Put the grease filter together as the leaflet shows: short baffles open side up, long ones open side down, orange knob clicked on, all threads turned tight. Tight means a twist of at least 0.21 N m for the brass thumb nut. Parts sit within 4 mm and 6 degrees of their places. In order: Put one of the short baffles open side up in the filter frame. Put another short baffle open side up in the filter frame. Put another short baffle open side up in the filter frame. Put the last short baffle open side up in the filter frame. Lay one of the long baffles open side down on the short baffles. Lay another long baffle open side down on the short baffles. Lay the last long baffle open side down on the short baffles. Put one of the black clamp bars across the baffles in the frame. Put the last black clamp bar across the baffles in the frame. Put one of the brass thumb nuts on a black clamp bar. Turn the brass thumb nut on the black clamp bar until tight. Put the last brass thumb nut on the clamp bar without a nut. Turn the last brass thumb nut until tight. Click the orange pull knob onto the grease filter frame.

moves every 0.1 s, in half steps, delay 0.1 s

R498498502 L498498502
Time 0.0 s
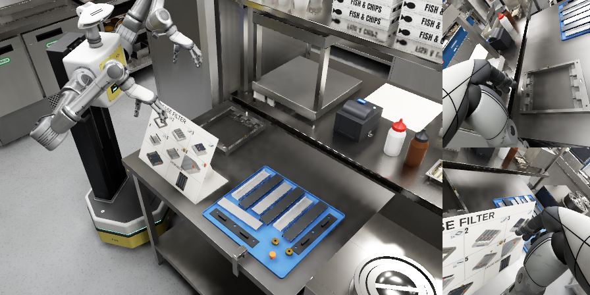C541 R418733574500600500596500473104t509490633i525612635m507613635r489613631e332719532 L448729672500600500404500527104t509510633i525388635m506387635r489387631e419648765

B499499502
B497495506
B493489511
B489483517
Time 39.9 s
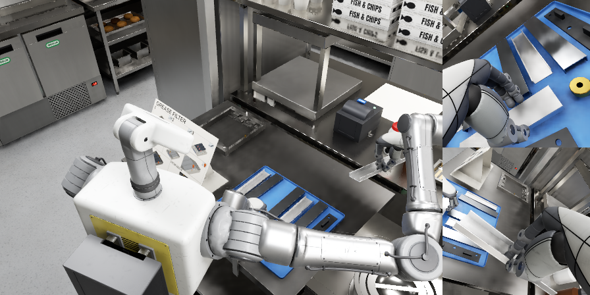C541 R617717472500600500449500586000t517543634i526556636m506557635r489547560e602702379 L521805490501600500432501427036t514476634i525424635m507423635r489456572e418765496

Rt501513495 L498504500t499506500i500493500m500494500
Rt500513495 L498506498
Rt500513495 L498508498
Rt500513495
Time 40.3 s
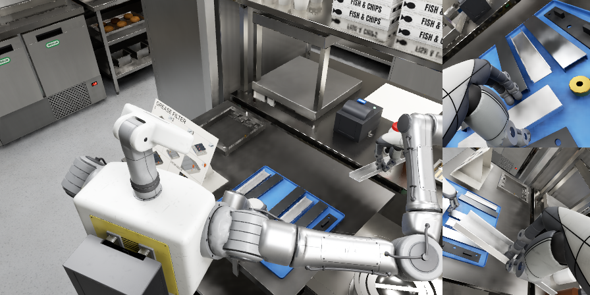C541 R617717472500600500449500586000t517543634i526556636m506557635r489547560e602702379 L521806490501600500432501427048t513481634i525417635m507417635r489456572e418765496

Rt500513495 L498504498m500498501
Rt500513495
Rt500513495 Lm500497501
Rt500513495
Rt500513495 Lm500496501
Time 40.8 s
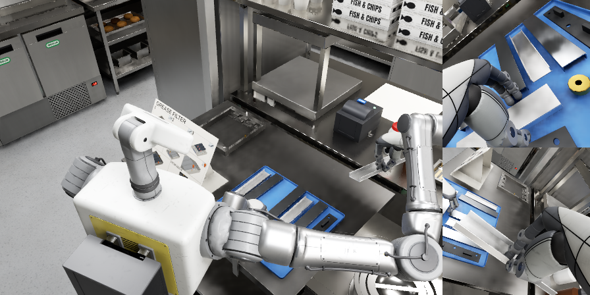C541 R617717472500600500449500586000t517543634i526556636m506557635r489547560e602702379 L521806489501600501432501427048t513482634i525416635m507418635r489456572e418766496

Rt500513495 Lt500498500i500501500m500500501
Rt500513495 L498502500t501495500i500505500m500504500
Rt500513495 Lt501492500i500508500
Rt500513495 L498502500t501496500i500505500m500504500
Rt500513495 Lt500501500i500505500m500499500
Rt500513495 Lt500495499i500502499m500501500r500500499
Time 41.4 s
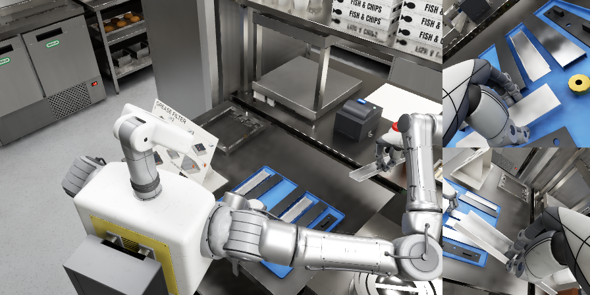C541 R617717472500600500449500586000t517543634i526556636m506557635r489547560e602702379 L521807490501600500432501427039t514478634i525422635m507422635r489456572e418766496

Rt500513495 Lt501485497i500505499m500505499r500500497
Rt500513495 Lt502476494i499509498m500509497
Rt500513495 Lt502476494i499511498m500510497r500500497
Rt500513495 Lt502476494i499512497m500511497r500500497
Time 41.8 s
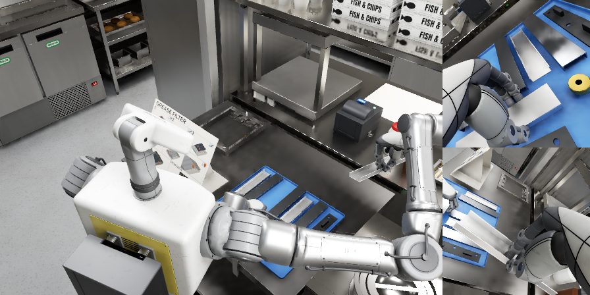C541 R617717472500600500449500586000t517543634i526556636m506557635r489547560e602702379 L521807490501600500432501427037t514476634i526423635m507423635r489456569e418766496

Rt500513495 L498494500t502477494r500500497
Rt500513495 L498468502t502477494r500500497
Rt500513495 L502438508t502476494r500499497
Rt500513495 L505414513t502476494i498511498r500499497e525470530
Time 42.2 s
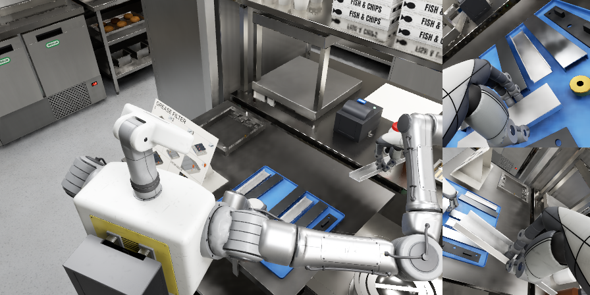C541 R617717472500600500449500586000t517543634i526556636m506557635r489547560e602702379 L521804490501600500432501427036t514476634i526424635m507423635r489456565e418765496

Rt500513495 L506398519t502476494r500499497e532462536
Rt500513495 L509394525t502476494e536458533
Rt499513495 L512396528498500502500t502477494r500499498e538442545
Rt499513495 L513398532t502477494m499512496e537426558
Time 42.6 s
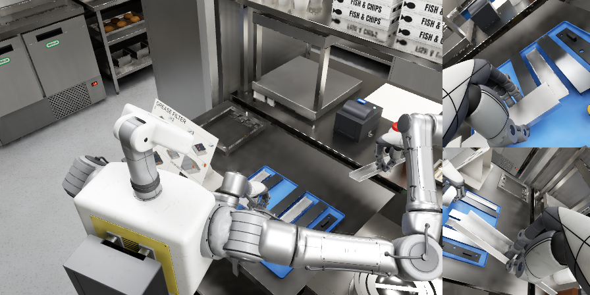C541 R617717472500600500449500586000t517543634i526556636m506557635r489547560e602702379 L523784494501600500432501427036t514476634i525423635m507423635r489455562e424758503

Rt499513495 L514398538t502477494r500498499e535428550
Rt499513495 L516400537t502477494e534438536
Rt499513495 L516400537t502477494
Rt499513495i497491496 L516398537t502477494
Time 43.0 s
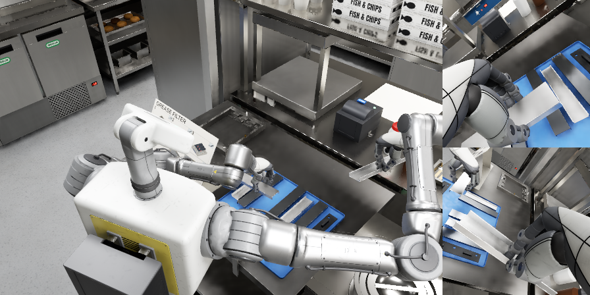C541 R617717472500600500449500586000t517543634i526556636m506557635r489547560e602702379 L527763502500600499432499427036t514476634i525423635m507423635r489453560e431744513

Rt499513495 L514400536t502477494e534434526
Rt499513496 L514400536t502477494e523410540
Rt499513496i498492497 L514400538t502477494e520404539
Rt499513496 L515400540t502477494e522414526
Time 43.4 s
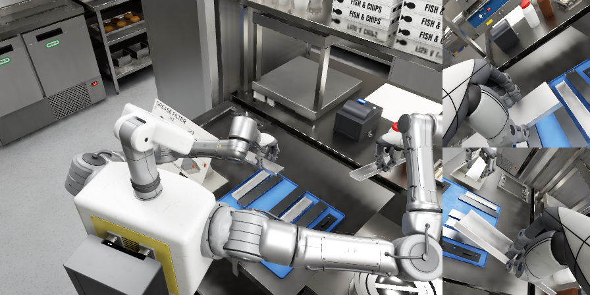C541 R617717472500600500449500586000t517543634i525556636m506557635r489547560e602702379 L531741510500600499432499427036t514476634i525423635m507423635r489453560e437728520

Rt499513495 L514402538t502477494e516408525
Rt499513495 L513408534t502477494e513408522
Rt499513495 L511418530t502477494e515430511
Rt499513495 L507434523t502477494e515454503
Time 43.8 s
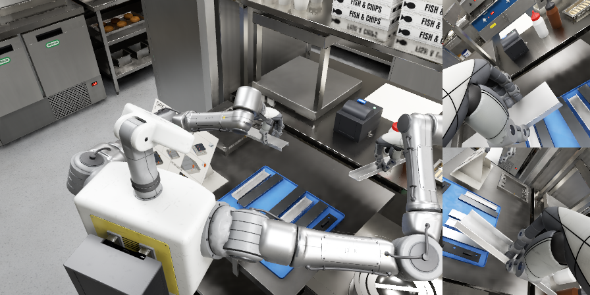C541 R617717472500600500449500586000t517543634i525556636m506557635r489547560e602701379 L535721519499600499432499427036t514476634i525423635m507423635r489453560e440708526

Rt499513495 L503452516t502477494e511464502
Rt499513495 L500472508t502477494e506478501
Rt498513495 L498488502t502477494e504492499
Rt498513495 Lt502477494e504504497
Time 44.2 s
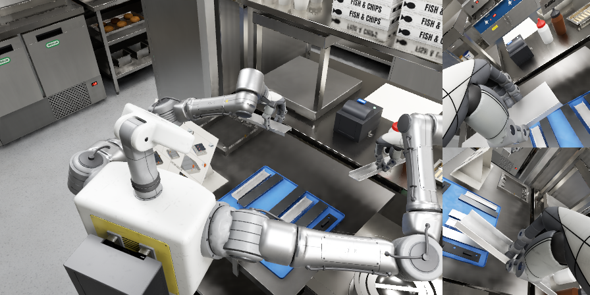C541 R617717472500600500449500586000t517543634i525556636m506557635r489547560e602701379 L537710523500600499432499427036t514476634i525423635m507423635r489453560e442700526

Rt498513495 Lt501477494
Rt498513495 Lt501477494
Rt498513495 Lt501477494
Rt498513495 Lt501477494
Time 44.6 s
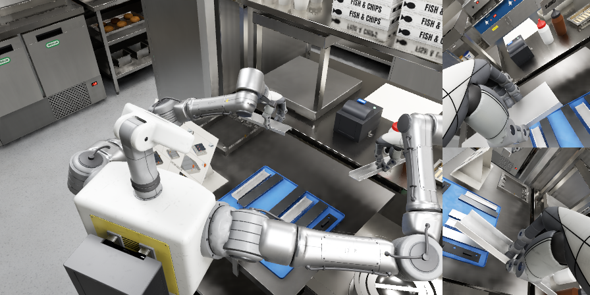C541 R617717472500600500449500586000t517543634i525556636m506557635r489547560e602701379 L537710523500600499432499427036t514476634i525423635m507423635r489453560e443701526

Rt498513495 L496498499t501477494
Rt498513495 L494498499t501477494
Rt498512495 Lt501477494
Rt498512496 Lt501477494
Rt498513496 Lt501477494
Rt498513496 Lt501477494
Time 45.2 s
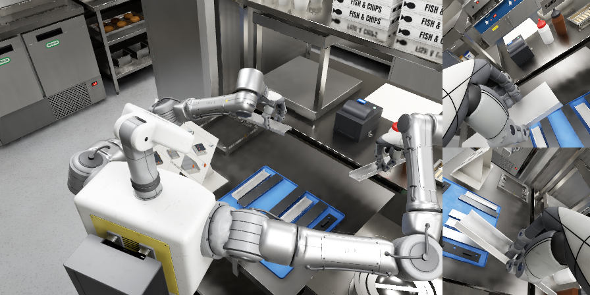C541 R617717472500600500449500586000t517543634i525556636m506557635r489547560e602701379 L537710523500600499432499427036t514476634i525423635m507423635r489453560e442701526

Rt498513495 Lt501477494 B501503504
Rt497513495 Lt501477494 B506511517
Rt497513495 Lt501477494 B511522534
Rt497513495 Lt501477494 B516533549
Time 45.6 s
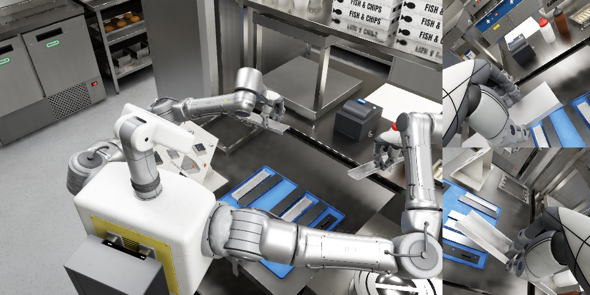C541 R615717476500600500448500585000t517543634i525556636m506557635r489547560e601701384 L534710525499600500433500425036t514476634i525423635m507423635r489453560e438701528

Rt497513495 L482502514498500498500t501477494 B519540559
Rt497513495 Lt501477494 B520544564
Rt497513495 Lt501477494 B519543563
Rt497513496 Lt501477494 B517538556
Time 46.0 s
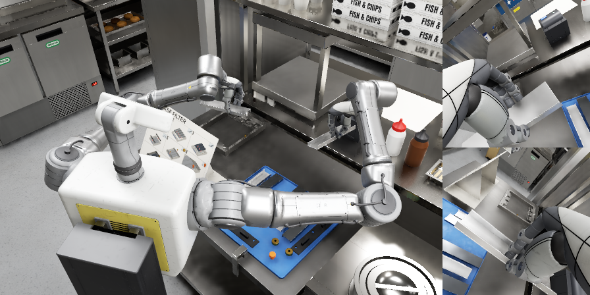C541 R585717520500600499434501575000t517543634i525556636m506557635r489547560e588701424 L496711555500600499447499415036t514476634i525423635m507423635r489453560e403701539

Rt497513496 Lt501477494 B514529544
Rt497513495 L510494488t501477494 B509518529
Rt497513495 Lt501477494 B504508514
Rt497513495 Lt501477494 B507505513
